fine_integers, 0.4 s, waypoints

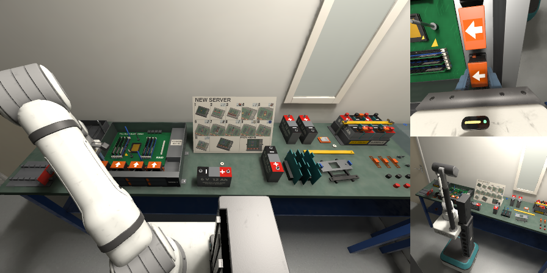R 418 -393 64, -1 1 -100, 2 100 1, 37. Base. Head -90 46. Camera -77 70 736, 0 -70 -72, -100 0 0
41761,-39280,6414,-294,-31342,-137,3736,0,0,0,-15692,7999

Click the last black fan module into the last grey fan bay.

41965,-39470,6196,-295,-31343,1,5236,3,0,0,-15684,7999
